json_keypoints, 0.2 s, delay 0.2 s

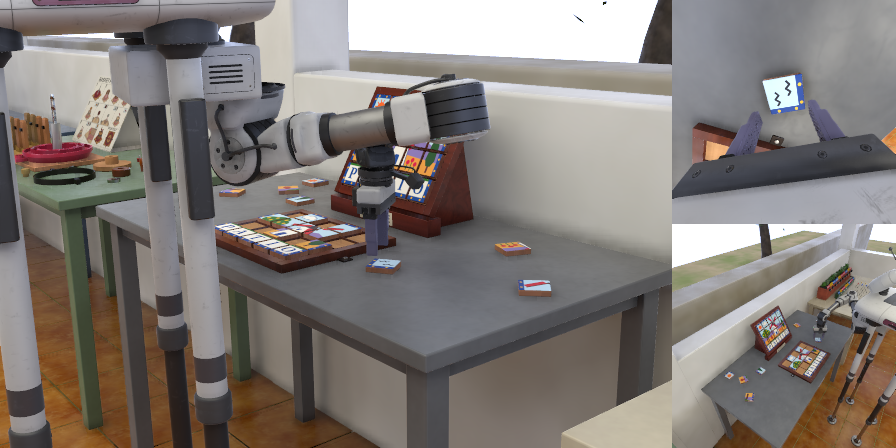R 519 100 49, 0 -1 -100, -65 -76 0, 65. Base. Camera -146 -1365 512, 36 90 -25, 93 -37 -3
{"arm": {"points": [518.7, 101.2, 169.1, 546.7, 132.9, 49.0, 491.4, 68.1, 49.2]}, "base": [0.0, 0.0, 0.000]}

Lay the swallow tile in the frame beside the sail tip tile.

{"arm": {"points": [523.8, 90.4, 155.5, 553.2, 120.0, 35.1, 495.3, 57.5, 35.8]}, "base": [-0.2, 0.1, 0.000]}
